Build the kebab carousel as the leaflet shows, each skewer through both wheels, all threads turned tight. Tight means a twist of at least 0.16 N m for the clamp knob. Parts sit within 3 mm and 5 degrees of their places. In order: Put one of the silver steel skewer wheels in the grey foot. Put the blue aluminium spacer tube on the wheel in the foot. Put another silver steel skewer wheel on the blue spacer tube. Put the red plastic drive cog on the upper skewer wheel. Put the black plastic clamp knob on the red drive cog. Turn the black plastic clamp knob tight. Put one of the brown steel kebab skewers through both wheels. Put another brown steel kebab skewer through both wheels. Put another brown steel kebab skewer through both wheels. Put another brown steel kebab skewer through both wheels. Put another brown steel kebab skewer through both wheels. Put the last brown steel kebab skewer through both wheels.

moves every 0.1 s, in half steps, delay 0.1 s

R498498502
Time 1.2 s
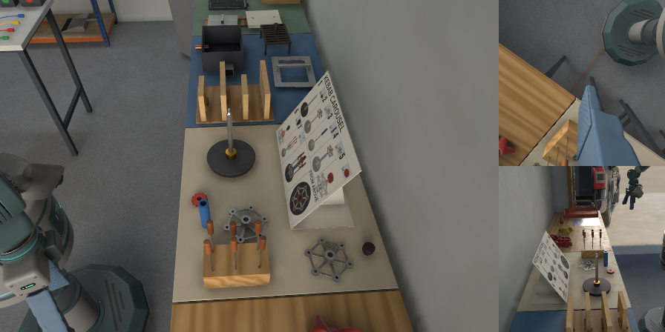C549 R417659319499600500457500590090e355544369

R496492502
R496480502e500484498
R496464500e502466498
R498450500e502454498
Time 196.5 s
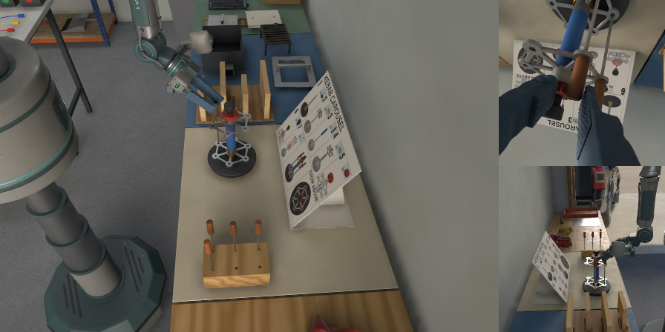C549 R477680476575563480526499597028e422543485

R461458482
R472472451500500502500
R485488416
R496496393
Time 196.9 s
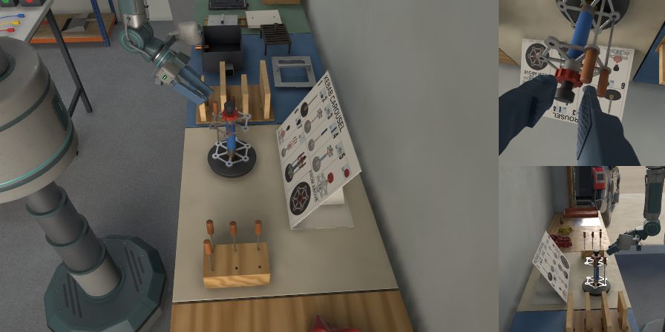C549 R470673470574564481526500597028e422537480

R498504383
R500506384
R500506384
R500506384500502502500
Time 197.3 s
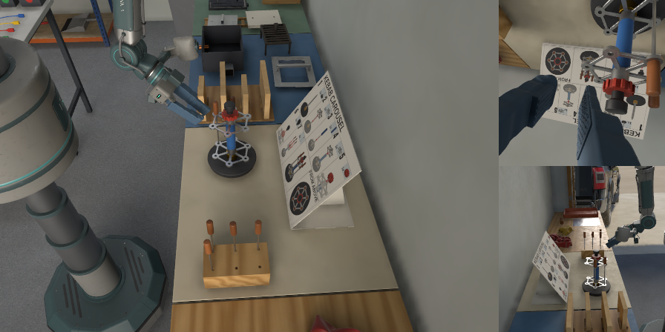C549 R471674447574564481526499597028e433539461

R500508384
R502506384
R500506384
R500504386498500500500
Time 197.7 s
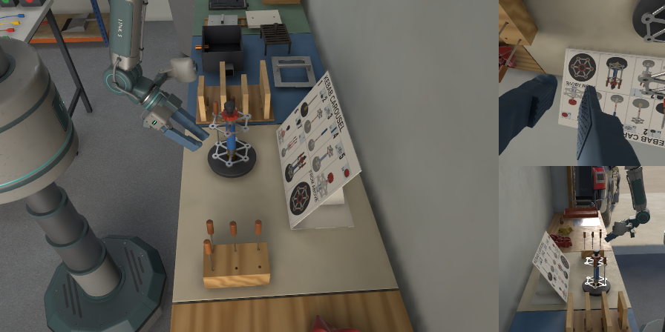C549 R471676423573565481526499597028e440541434

R498502385
R498500385
R496498385500502502500
R496496387
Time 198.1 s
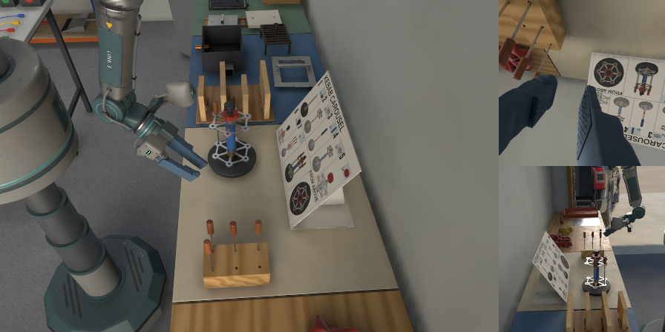C549 R471677399573565480526500597028e438541405

R494492387
R492490389
R490486393498500502500
R489486403
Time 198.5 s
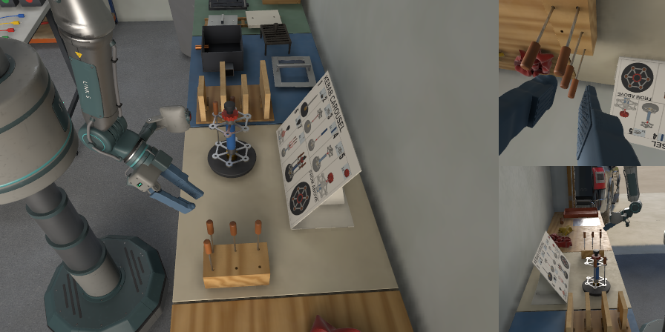C549 R471676375573566480526500596028e428538383

R493490427
R496496453
R498500478
R499498494
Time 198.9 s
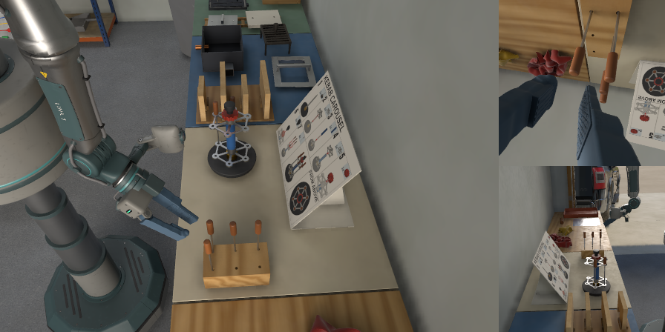C549 R470675361572566480526501597028e423537374

hold
hold
hold
hold
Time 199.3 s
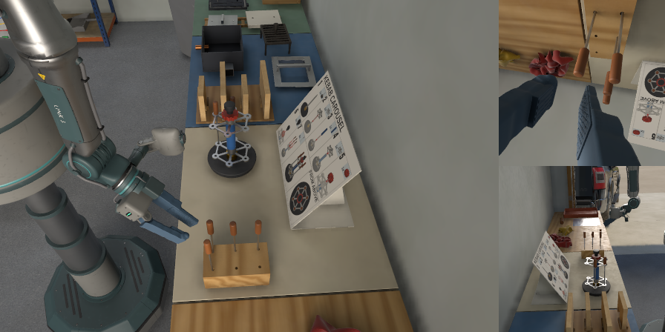C549 R470675361572566480526501596028e423537374

hold
R498496504
hold
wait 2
R506508499
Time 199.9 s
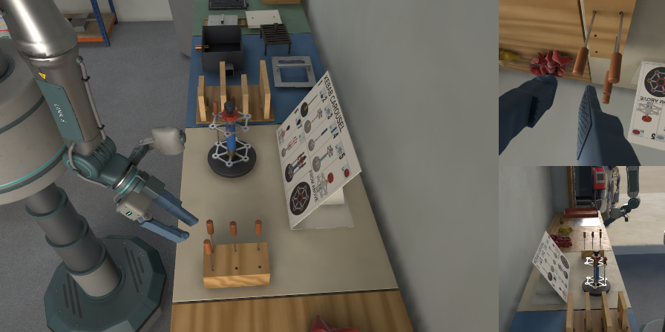C549 R470675361572566480526501596028e423537375

R518520496
R531534495
R535540493502500500500
R533536493
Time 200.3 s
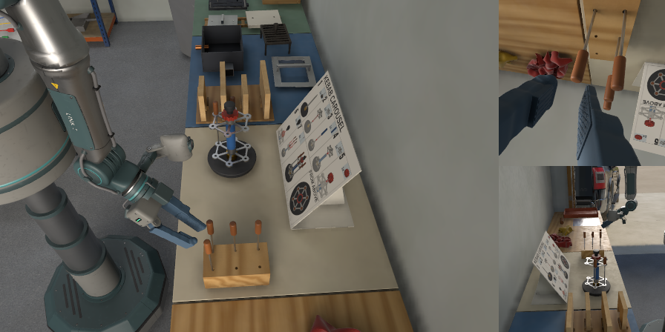C549 R476682360572566480526501596028e426544375

R525528492
R517522493
R510516495
R504508498
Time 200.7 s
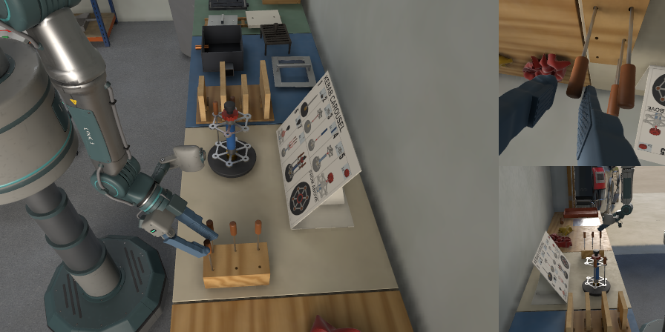C549 R481687358572566480526500596028e428550375

hold
hold
hold
R498498500500500500472
hold
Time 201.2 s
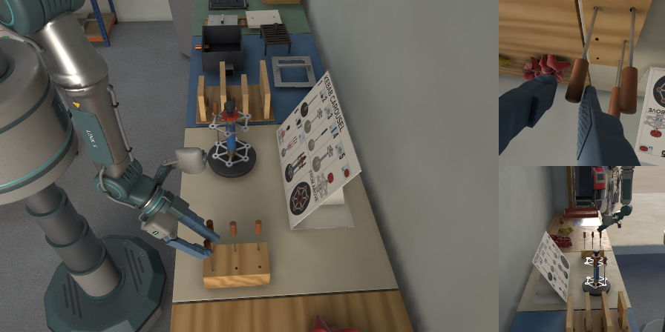C549 R481688358572566480526500596027e428550375

hold
hold
hold
hold
R496476502
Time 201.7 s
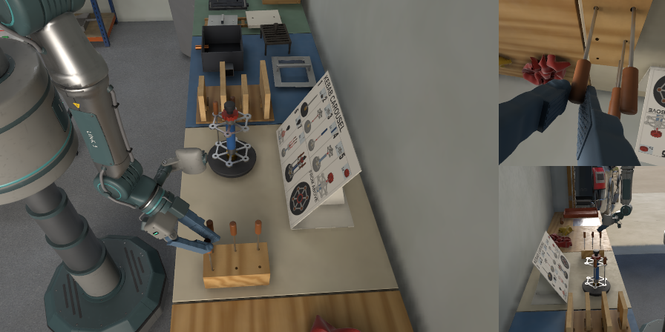C549 R481688358572567480526500596014e428550375

R496454504
R496430504
R495418506
R501410510
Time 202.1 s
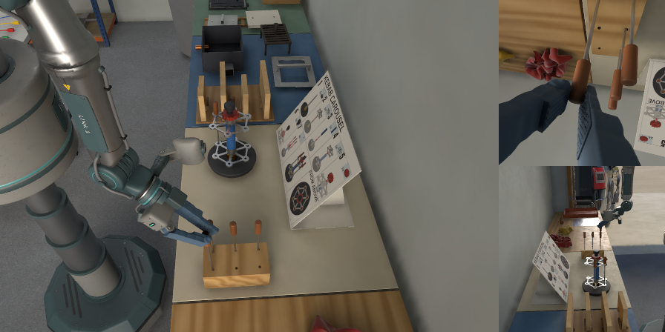C549 R481676359572567480526500596014e425538377

R508416519
R524430546500496500500
R537448576500494500500
R539462598500492500500
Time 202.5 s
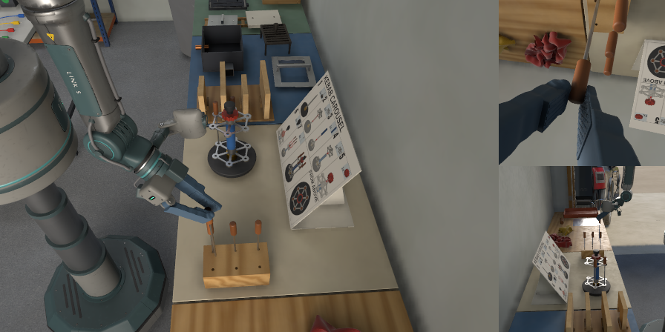C549 R486661367572567482525500597014e423525388

R530468607500492498500
R518470610500490498500
R510472609500488500500
R502472611500486500500
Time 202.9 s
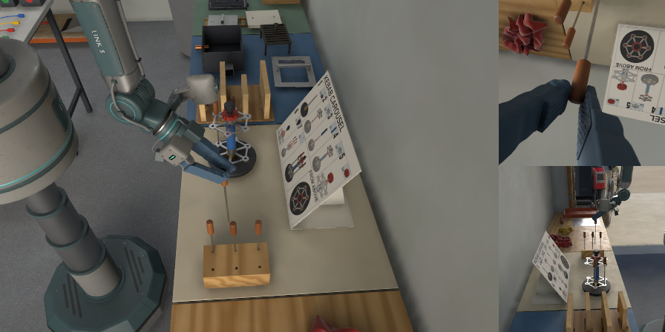C549 R491656390573567486518501598014e426519404

R496470612502486500500
R492470614502486500500
R486470613502486500500
R482468611500484500500
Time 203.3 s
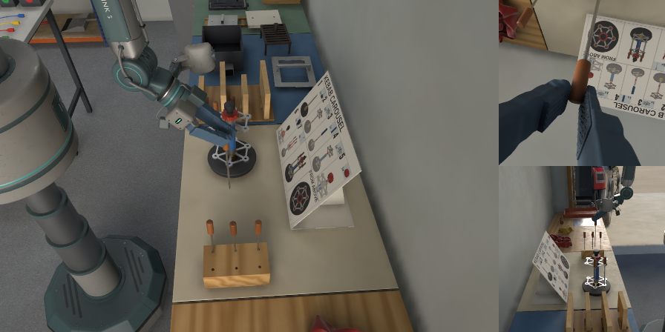C549 R490650413574567493509500600014e424513419

R478468610500484500500
R474468610502482500500
R472470610502482500500
R468472610502480500500
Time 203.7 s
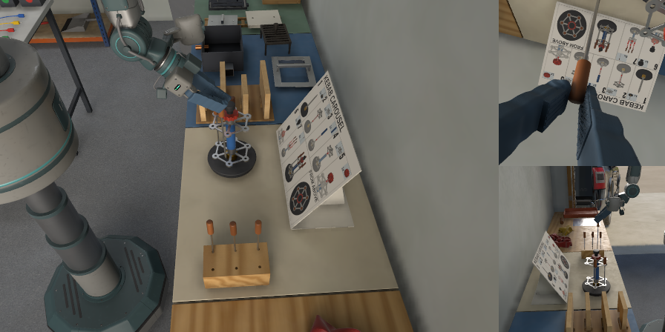C549 R485644436574567502497500600014e419507433

R466474609502480500500
R465480603502478502500
R465486595500478502500
R474500570500480500500
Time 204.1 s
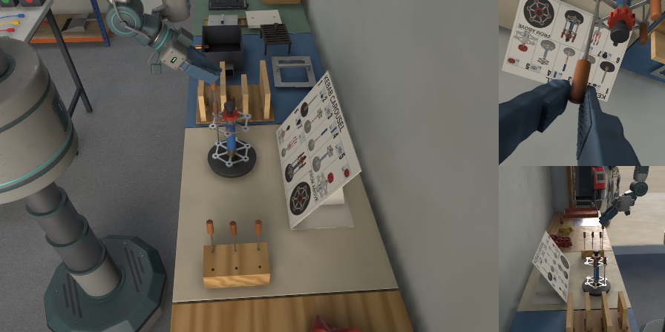C549 R479640457572568513482500598014e413503444

R482510543502484500500
R491510515502490500500
R496502502
hold
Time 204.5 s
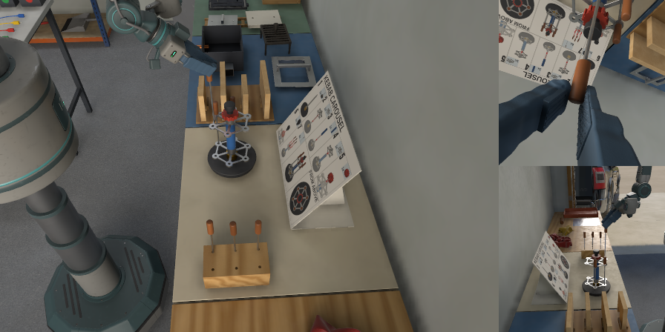C549 R477642463571568519475499597014e414505446

hold
hold
R496500496500500502500
R495502493502500504500
R497504494
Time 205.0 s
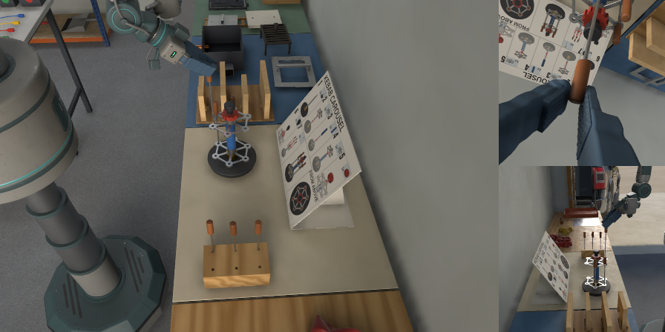C549 R476642462570569519475499597014e414505445

R496506498500500502500
R498508500
R498508500
R498508500
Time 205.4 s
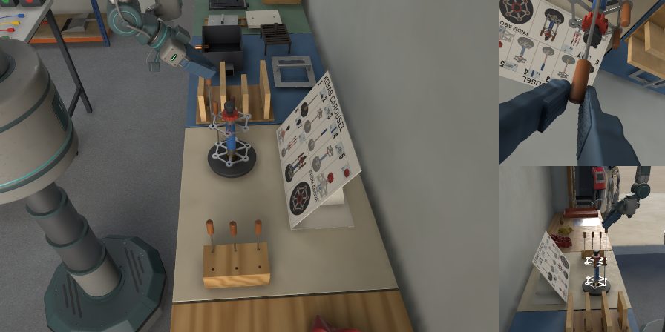C549 R476644462569570519475498597014e415506445

R496508500
R496508500
R496508500
hold
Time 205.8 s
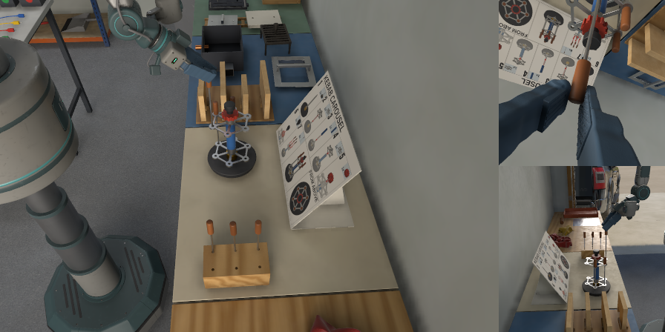C549 R476647462569570519475498597014e417508446

hold
hold
R498512500
R498530500
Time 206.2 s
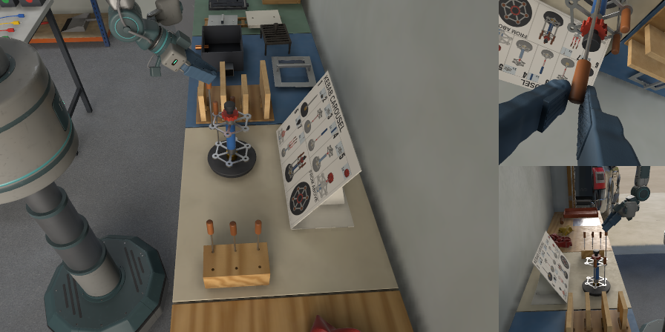C549 R476648462569570519475498597014e418509446

R500550500
R498562500
R496568500500500498500
R496568500
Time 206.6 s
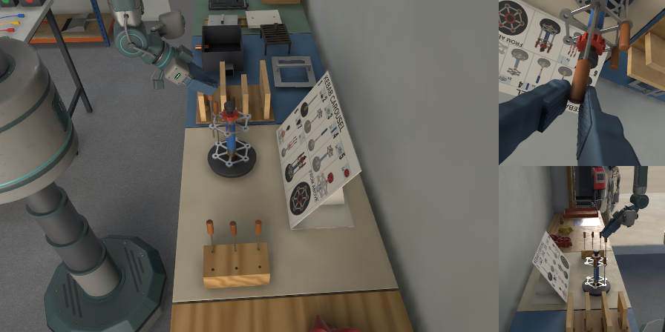C549 R477660462569569519475498597014e427521448

R496568500
R498562500
R496548498
R496532498
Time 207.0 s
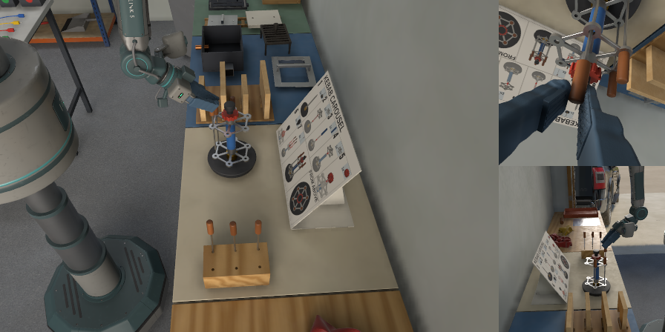C549 R477674462570569519475498597014e435534450

R496516500
hold
hold
hold
R498498500
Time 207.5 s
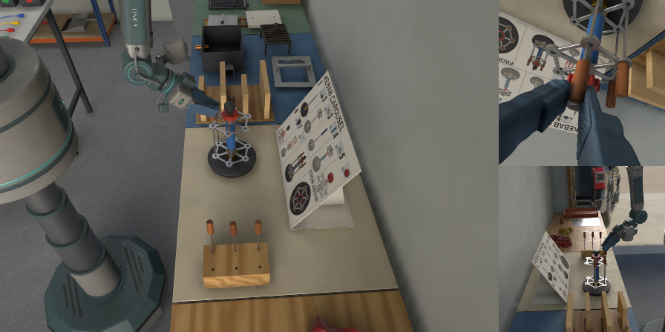C549 R476676462570569519475498597014e436537450

R498502502502500500500
R496506502
R496508502
R498506500
R498506500
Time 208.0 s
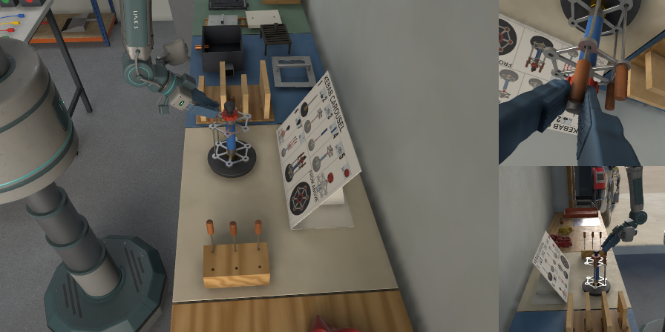C549 R476678462570569520475497597014e437539450

R496508500
R496508502
R498508502498500500500
R498506502
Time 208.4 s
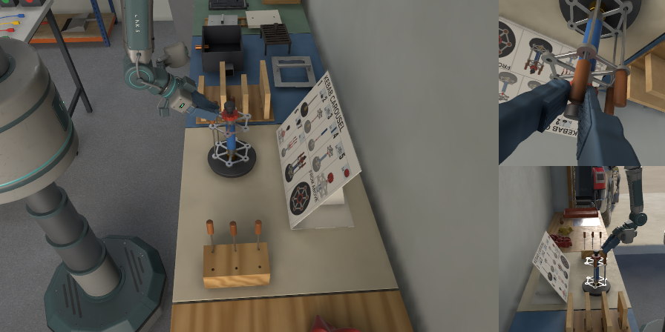C549 R476680462570569520475497597014e437541451

R496506502
R496506502
R496508502
R498508500
